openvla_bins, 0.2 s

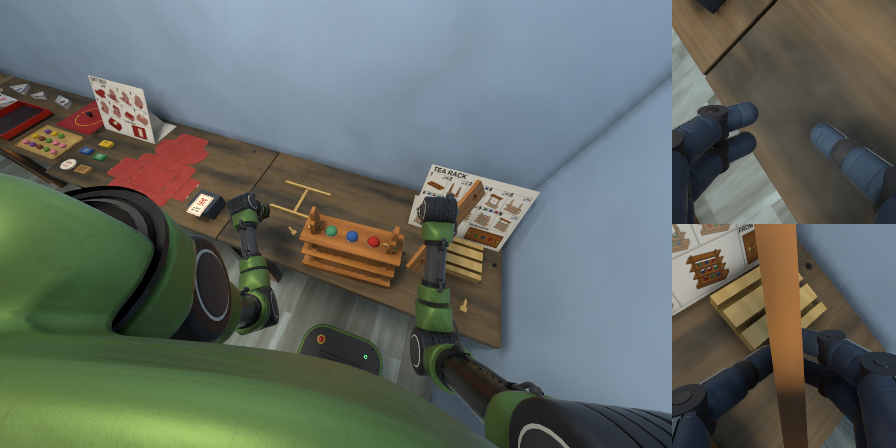R 381 15 782, 66 37 65, 47 48 -74, 6, tips 0 -11 144, 12 12 146, -12 12 146. L -362 -21 975, -49 22 84, 83 -15 53, 36, tips 0 27 145, 12 -26 146, -12 -26 146. Base. Camera 1720, 0 -51 -86

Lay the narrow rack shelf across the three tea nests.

103 113 111 122 132 89 0 128 128 128 128 128 128 128 128 128 128 128 128 128 128 128 72 128 128 128 128 128 128 128 128 128 128 128 128
